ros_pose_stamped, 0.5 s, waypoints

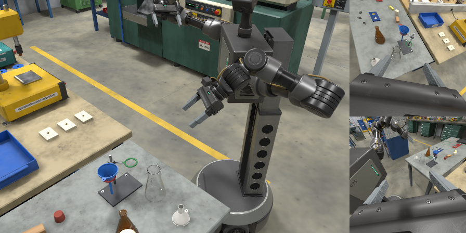R 409 -85 454, -19 89 -40, 96 26 12, 110. L 342 519 333, 74 10 -66, 20 -98 8, 87. Camera 412 1395 955, -2 -81 -58, -100 2 0
right_pose: {position: {x: 0.4091, y: -0.0850, z: 0.4535}, orientation: {x: -0.481, y: -0.686, z: -0.371, w: 0.401}}
right_gripper: {position: 0.1100}
left_pose: {position: {x: 0.3420, y: 0.5194, z: 0.3327}, orientation: {x: -0.905, y: -0.106, z: -0.411, w: 0.006}}
left_gripper: {position: 0.0869}

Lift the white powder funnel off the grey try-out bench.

right_pose: {position: {x: 0.4094, y: -0.0849, z: 0.4538}, orientation: {x: -0.481, y: -0.686, z: -0.371, w: 0.401}}
left_pose: {position: {x: 0.3530, y: 0.5952, z: 0.2383}, orientation: {x: -0.914, y: -0.269, z: -0.301, w: 0.039}}
left_gripper: {position: 0.0729}
